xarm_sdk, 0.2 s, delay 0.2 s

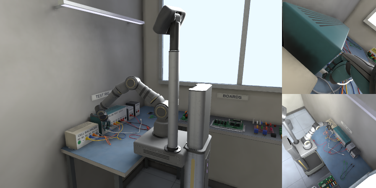R 546 12 53, 17 5 -98, 2 -100 -5, 5, tips 12 29 104, 15 48 105, 2 46 106. Base. Camera -375 999 625, 50 -84 -22, -86 -51 -2
arm.set_servo_cartesian([546.1, 11.5, 53.1, -177.0, -9.6, 0.8])
arm.set_gripper_position(52)
arm.move_thumb(12.4, 29.4, 104.2)
arm.move_index(14.6, 47.9, 105.3)
arm.move_middle(1.9, 46.0, 105.6)
base.move(0.0, 0.0, 0.0)

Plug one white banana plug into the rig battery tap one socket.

arm.set_servo_cartesian([544.2, 10.9, 54.6, -177.1, -9.5, 0.8])
arm.set_gripper_position(67)
arm.move_thumb(12.6, 28.4, 104.2)
arm.move_index(14.6, 48.9, 105.3)
arm.move_middle(1.6, 47.3, 105.5)
base.move(-0.2, -0.2, 0.0)
